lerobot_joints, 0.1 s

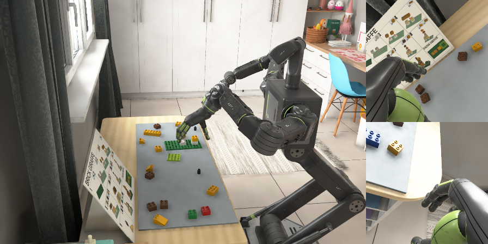R joints 52 119 -78 114 88 -27 17, 301 -558 89, 0 2 -100, 97 -24 -1, 50, tips 15 14 124, 24 79 125, 6 79 126, -10 40 66, -21 39 60. L joints 102 51 -80 118 72 -89 66, 471 176 250, -1 1 -100, -100 0 1, 96, tips 15 12 123, 21 -106 124, 4 -106 125, -13 -107 122, -28 -104 102. Torso joints 305. Base. Camera 594 1514 911, -5 -91 -40, -100 5 1
{"right_j1.pos": 52.3, "right_j2.pos": 118.9, "right_j3.pos": -77.9, "right_j4.pos": 114.0, "right_j5.pos": 87.8, "right_j6.pos": -27.3, "right_j7.pos": 17.2, "right_grip.pos": 52, "right_thumb_x.pos": 15.2, "right_thumb_y.pos": 14.4, "right_thumb_z.pos": 123.9, "right_index_x.pos": 23.7, "right_index_y.pos": 78.7, "right_index_z.pos": 125.3, "right_middle_x.pos": 6.1, "right_middle_y.pos": 79.3, "right_middle_z.pos": 125.6, "right_ring_x.pos": -9.9, "right_ring_y.pos": 40.4, "right_ring_z.pos": 65.9, "right_little_x.pos": -20.9, "right_little_y.pos": 39.0, "right_little_z.pos": 59.7, "left_j1.pos": 101.7, "left_j2.pos": 51.0, "left_j3.pos": -80.2, "left_j4.pos": 118.1, "left_j5.pos": 71.7, "left_j6.pos": -89.0, "left_j7.pos": 65.8, "left_grip.pos": 100, "left_thumb_x.pos": 15.0, "left_thumb_y.pos": 12.0, "left_thumb_z.pos": 123.1, "left_index_x.pos": 21.1, "left_index_y.pos": -105.6, "left_index_z.pos": 124.2, "left_middle_x.pos": 4.0, "left_middle_y.pos": -106.2, "left_middle_z.pos": 125.3, "left_ring_x.pos": -12.6, "left_ring_y.pos": -106.9, "left_ring_z.pos": 121.5, "left_little_x.pos": -28.2, "left_little_y.pos": -104.4, "left_little_z.pos": 102.2, "t1.pos": 305.3, "forward.pos": 0.0, "left.pos": 0.0, "turn_left.pos": 0.0}

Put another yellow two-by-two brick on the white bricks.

{"right_j1.pos": 52.2, "right_j2.pos": 119.1, "right_j3.pos": -77.5, "right_j4.pos": 114.6, "right_j5.pos": 87.0, "right_j6.pos": -27.5, "right_j7.pos": 18.1, "right_grip.pos": 51, "right_thumb_x.pos": 15.4, "right_thumb_y.pos": 14.5, "right_thumb_z.pos": 123.9, "right_index_x.pos": 23.6, "right_index_y.pos": 78.9, "right_index_z.pos": 125.3, "right_middle_x.pos": 6.1, "right_middle_y.pos": 79.3, "right_middle_z.pos": 125.6, "right_ring_x.pos": -10.0, "right_ring_y.pos": 40.5, "right_ring_z.pos": 66.1, "right_little_x.pos": -20.6, "right_little_y.pos": 39.0, "right_little_z.pos": 59.7, "left_j1.pos": 101.5, "left_j2.pos": 51.6, "left_j3.pos": -80.1, "left_j4.pos": 118.3, "left_j5.pos": 71.7, "left_j6.pos": -88.7, "left_j7.pos": 65.6, "left_grip.pos": 100, "left_thumb_x.pos": 15.0, "left_thumb_y.pos": 12.0, "left_thumb_z.pos": 123.1, "left_index_x.pos": 21.1, "left_index_y.pos": -105.6, "left_index_z.pos": 124.2, "left_middle_x.pos": 4.0, "left_middle_y.pos": -106.2, "left_middle_z.pos": 125.3, "left_ring_x.pos": -12.6, "left_ring_y.pos": -106.9, "left_ring_z.pos": 121.5, "left_little_x.pos": -28.2, "left_little_y.pos": -104.3, "left_little_z.pos": 102.2, "t1.pos": 305.3, "forward.pos": -0.7, "left.pos": -29.9, "turn_left.pos": -2.7}
